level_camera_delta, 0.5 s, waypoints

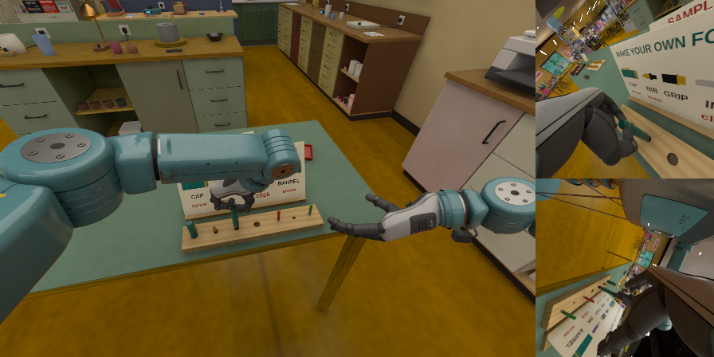R 178 360 287, -55 44 71, -79 0 -61, 96, tips 15 -12 123, 21 104 125, 4 106 126. L -84 427 341, 0 100 0, 99 0 -16, 4, tips 18 -33 106, 18 -60 107, 6 -44 70. Base. Head -6 43. Camera 520, 0 68 73, 100 0 0

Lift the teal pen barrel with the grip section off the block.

R500500500500500500499t500500500i500502499m500499500 L498501502499617500496t500498499i501504499m500500495
